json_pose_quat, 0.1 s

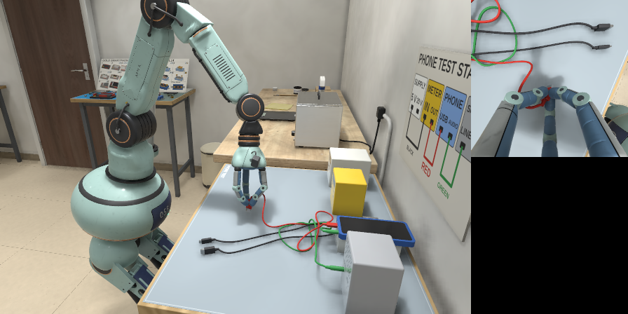R 371 -139 54, 4 -32 -95, -99 14 -9, 3, tips 0 -11 146, 6 3 145, -8 6 147. Base. Camera 510 -870 489, -21 90 -38, 97 22 -2
{"arm": {"position": [0.371, -0.139, 0.054], "rotation": [0.090, 0.643, -0.748, 0.138], "gripper": 0.003, "thumb": [0.000, -0.011, 0.146], "index": [0.006, 0.003, 0.145], "middle": [-0.008, 0.006, 0.147]}, "base": [0.000, 0.000, 0.000]}

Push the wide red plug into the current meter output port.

{"arm": {"position": [0.393, -0.131, 0.055], "rotation": [0.004, 0.697, -0.694, 0.182], "gripper": 0.000, "thumb": [0.000, 0.003, 0.139], "index": [-0.005, -0.004, 0.138], "middle": [0.008, -0.007, 0.135]}}
